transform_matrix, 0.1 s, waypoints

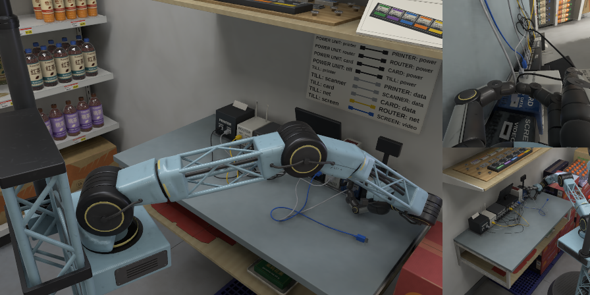R 864 -106 62, -4 95 -31, 22 31 92, 0, tips 0 -14 157, 30 104 173, 0 8 160, -30 95 176. Base. Camera -126 -818 851, 47 73 -49, 85 -53 2
matrix: -0.976 0.216 -0.035 0.864 0.035 0.314 0.949 -0.106 0.216 0.924 -0.314 0.062; gripper: 0.000; thumb: 0.000 -0.014 0.157; index: 0.030 0.104 0.173; middle: 0.000 0.008 0.160; ring: -0.030 0.095 0.176
base: 0.000 0.000 0.000

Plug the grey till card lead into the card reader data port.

matrix: -0.976 0.214 -0.036 0.872 0.034 0.313 0.949 -0.102 0.214 0.925 -0.313 0.058; thumb: 0.000 -0.004 0.152; index: 0.030 0.108 0.171; middle: 0.000 -0.009 0.149
base: 0.000 0.000 0.001
